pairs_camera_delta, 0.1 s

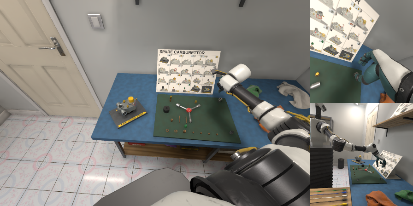R 406 -95 802, 1 61 79, 35 -75 57, 35, tips 15 22 125, 24 72 126, 6 72 125, -10 40 66, -21 40 59. Base. Head -26 49. Camera 694, 0 -65 -76

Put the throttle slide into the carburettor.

position x=+41 y=+19 z=+27 rotation rx=-0.6 ry=+7.4 rz=+8.8 grip=-1 thumb thumb_x=+0 thumb_y=+0 thumb_z=+0 middle middle_x=+0 middle_y=+0 middle_z=+0 ring ring_x=+0 ring_y=+0 ring_z=+0 little little_x=+0 little_y=+0 little_z=+0 | base forward=+0 left=+0 turn_left=+0.0 | head pan=+0.1 tilt=+0.0
